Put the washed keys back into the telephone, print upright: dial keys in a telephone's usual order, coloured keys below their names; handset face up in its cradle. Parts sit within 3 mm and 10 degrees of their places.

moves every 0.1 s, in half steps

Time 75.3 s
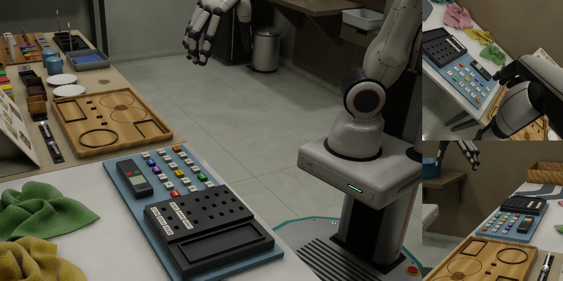C528 R513592546501600500423501436136t521485675i530648677m506649678r482650673l460647646e637539560

hold
R500506500
R500520500e500518500
R500536500e500536500
R500544500e500544500
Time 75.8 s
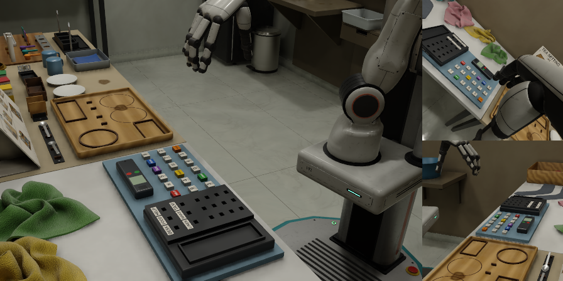C528 R513597546501600500423501436136t521485675i530648677m506649678r482650673l460647646e637543560

R500540500e500542500
R500532500e500540500
R500514500
hold
hold
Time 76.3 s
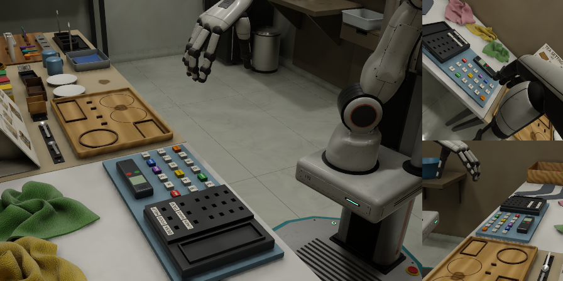C528 R513603546501600500423501436136t521485675i530648677m506649678r482650673l460647646e637550560

hold
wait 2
Ri499500500m500493500r500499500
Ri496500500m500459494r500474501l501492504
Ri493500500m501424465r501432485l504456508
Ri493500499m503427439r503412443l509416484
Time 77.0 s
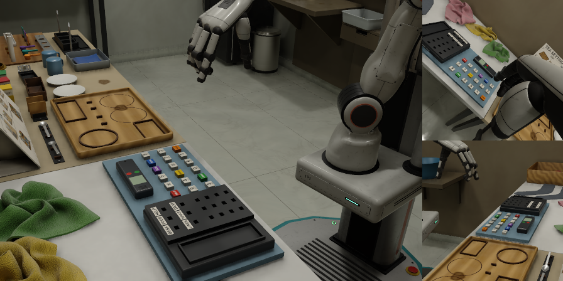C528 R513603546501600500423501436112t521485675i525648677m505588659r483600667l462619655e637550560

Rm504457437r503438428l509419444
Rm503487461r502475444l507455433
Rr501497477l502490458
Rr501499496l500502485
R500500500500502500500t500502501i499500500m500499499r501501493l500502495
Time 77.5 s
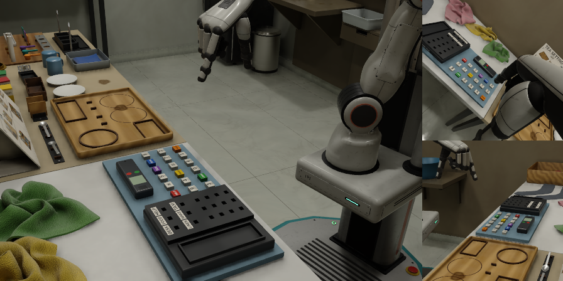C528 R513603546501600500423501436097t521484675i522643678m509562606r486556600l470554588e637550560

R496500499500512500500t500507501i500494500r500501494
R491502496500524500500t500511501i500490500
R486506491500530500500t500514501i500489500
R489504493500522500500i500490500
R495500497i500489500
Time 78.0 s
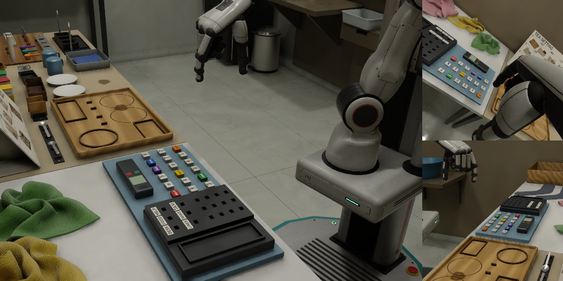C528 R510604544501600500412501452073t522501678i521629678m509562606r486557594l469556585e639550562

Rt500503498i500489500
R500500500t500508500i500490500
Rt500511500i500489498
Rt500511500i500489492
Rt499510500i500488485
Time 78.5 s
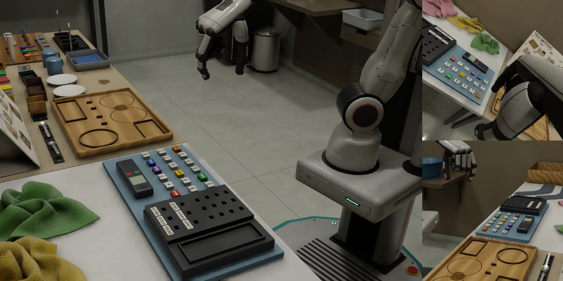C528 R510604544501600500412501452052t522512677i522609673m509562606r486557594l469556585e639550562

Rt500509499i502489481
Rt500509494i502490486
Rt500510488i502490493
Rt501510483i501490499
Rt500506488i501495500
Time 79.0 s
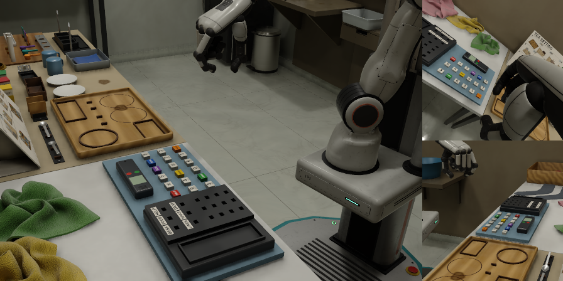C528 R510604544501600500412501452027t522528663i524593657m509562606r486557594l469556585e639550562

Rt502508489i501495500
Rt502511494
hold
Rt501508499
hold
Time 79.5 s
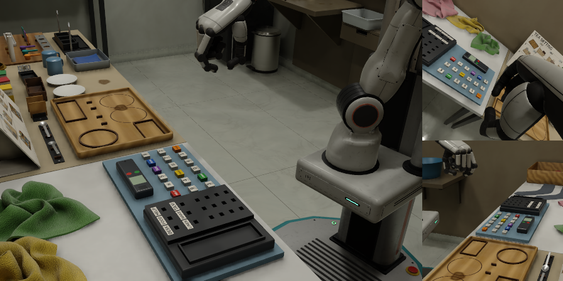C528 R510604544501600500412501452013t524541655i525589657m509562606r486557594l469556585e639550562

Rt500502500
Rt500502500
Rt500498500i500499500
R495502497t500502498i500495498m500500498r500500498l501500498
R487506493t500501500i499500500m499500500r500501500l501500500
R476510486t500502500i500501500r500500501
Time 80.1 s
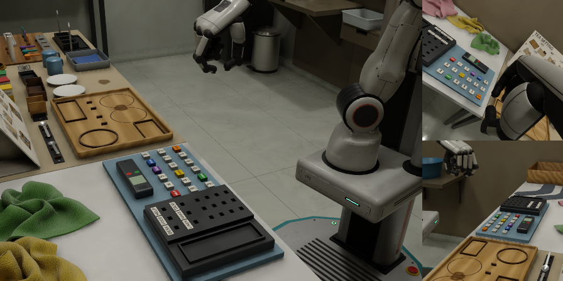C528 R508605543501600500412501452010t524543654i525588656m509561605r486557593l470556584e638550562

R467512482500504502500m500500501r500500501
R458518478500516502500
R449522472500530500500
R444526467500536500500
R440530466500538502500
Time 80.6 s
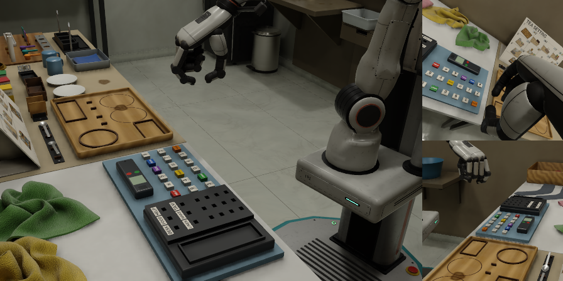C528 R495611536502600500404502473010t524544655i525589656m509561605r486557594l470556585e628548565

R438530466499538504500
R438532466501538504500
R440536466501538504500
R440538468500538502500
R441542470500538502500
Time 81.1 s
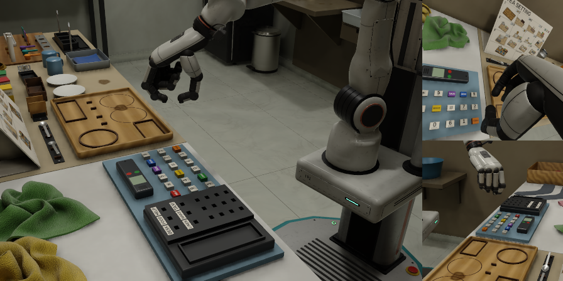C528 R478621527502600500400502509010t524544655i525589656m509561605r486557594l470556585e610546563

R443544471502538502500
R446548474502538502500
R450552476502536502500
R457556482502536502500
R462556485500538502500
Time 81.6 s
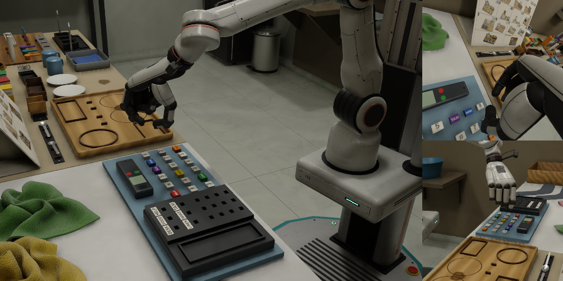C528 R464635520501600500410501543010t524544655i525589656m509561605r486557594l470556585e590549553

R472552490500538502500
R481550494502538502500
R488544499502536502500
R493536503500536500500
R497530503500536500500
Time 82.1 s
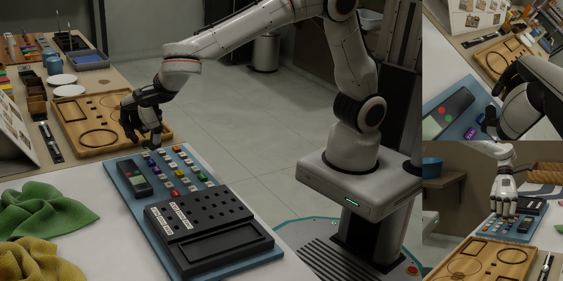C528 R460647519500600500431500573010t524544655i525589656m509561605r486557594l470556585e576555545

R500526502502536500500
R500518502502536500500
R502510502500536500500
R502504502500522498500
hold
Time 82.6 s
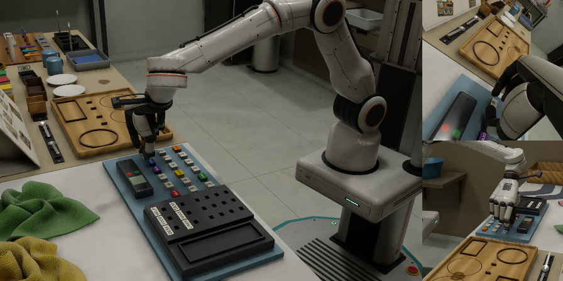C528 R459651520500600501454499589010t524544655i525589656m509561605r486557594l470556585e568561540

R502498500500500500500
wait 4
R502498502
hold
hold
hold
R502498502
R503502505500502500500
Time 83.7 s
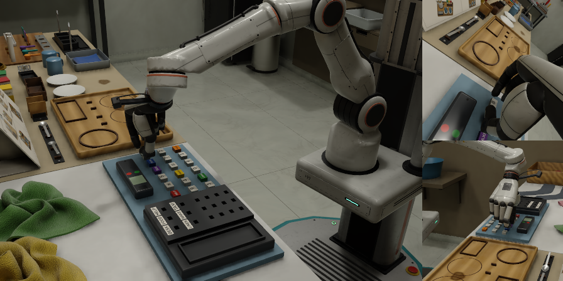C528 R460651520500600501454499589010t524544655i525589656m509561605r486557594l470556585e568561540

R504504509
R504508509
R504506509
R504506509
R502506509
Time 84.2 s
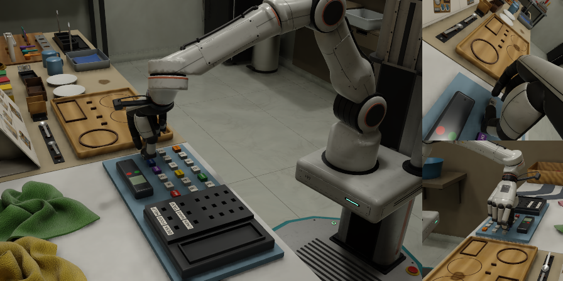C528 R460653522500600501455499589010t524544655i525589656m509561605r486557594l470556585e568561541

R503508507
R503508507
R504506509
R504506509
R503506507
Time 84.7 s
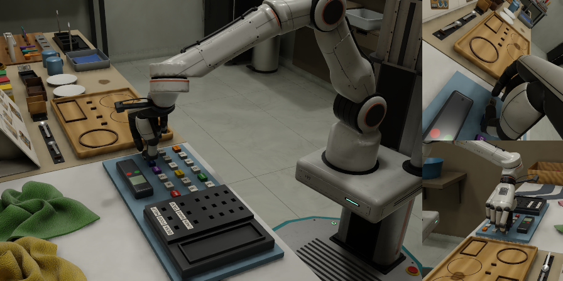C528 R461656524500600500455499589010t524544655i525589656m509561605r486557594l470556585e568560541

R503508507
R502508509
R502506509
R503506507
R502498500
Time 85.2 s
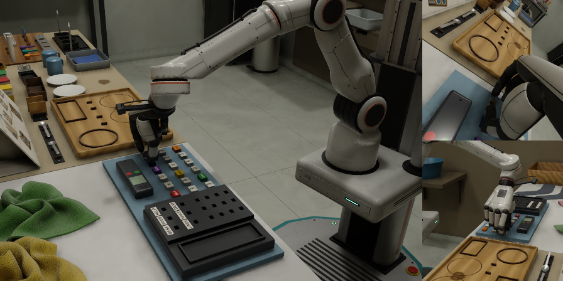C528 R461658526500600500455500589009t524544654i525589656m509561605r486557594l470556585e568560542

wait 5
R502500500
hold
hold
hold
hold
R500500502t500502501i500497500
Rt500505500i500495500
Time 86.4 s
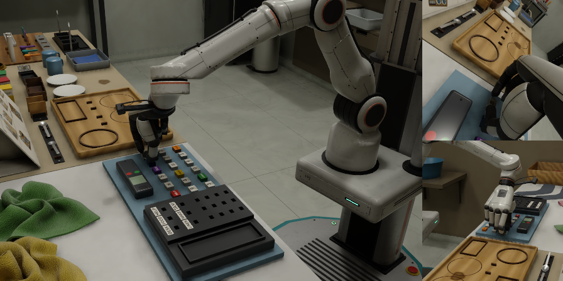C528 R461657525500600500455500589009t524545654i525589656m509561605r486557594l470556585e568560542

hold
Rt500499500i500495500
Rt500499500i500499500
Rt500501499i500497499m500501499r500500498l500500499
Rt501505498i501497498m500500496r500500496l500500496
